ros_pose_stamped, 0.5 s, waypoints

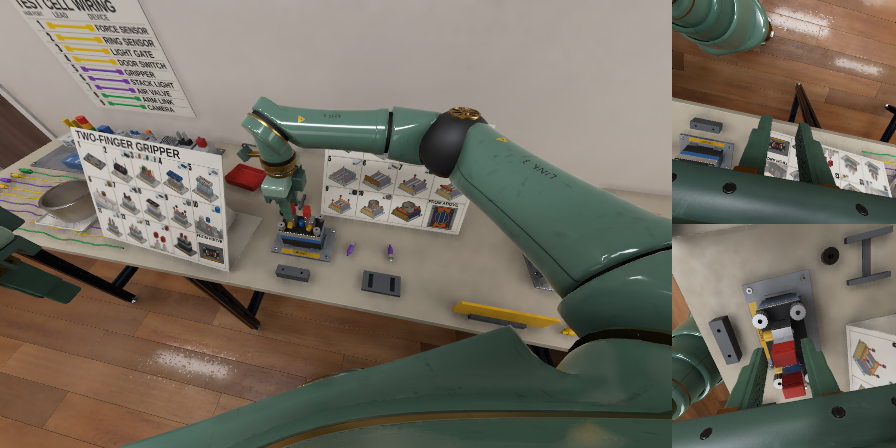R 503 -2 144, 0 -1 -100, 91 -42 1, 35. L 306 285 297, -1 0 -100, 43 90 -1, 25. Base. Camera 125 -18 555, 59 -15 -80, -25 -97 0
right_pose: {position: {x: 0.5028, y: -0.0021, z: 0.1441}, orientation: {x: 0.843, y: 0.538, z: 0.000, w: 0.004}}
right_gripper: {position: 0.0355}
left_pose: {position: {x: 0.3058, y: 0.2849, z: 0.2968}, orientation: {x: -0.219, y: -0.976, z: 0.002, w: 0.003}}
left_gripper: {position: 0.0255}
base: {forward: 0.0000, left: 0.0000, turn_left: 0.000}

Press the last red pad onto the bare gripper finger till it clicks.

right_pose: {position: {x: 0.5043, y: -0.0007, z: 0.1729}, orientation: {x: 0.843, y: 0.538, z: 0.000, w: 0.004}}
right_gripper: {position: 0.0315}
left_pose: {position: {x: 0.3059, y: 0.2848, z: 0.2968}, orientation: {x: -0.219, y: -0.976, z: 0.002, w: 0.003}}
base: {forward: 0.0000, left: -0.0001, turn_left: 0.000}
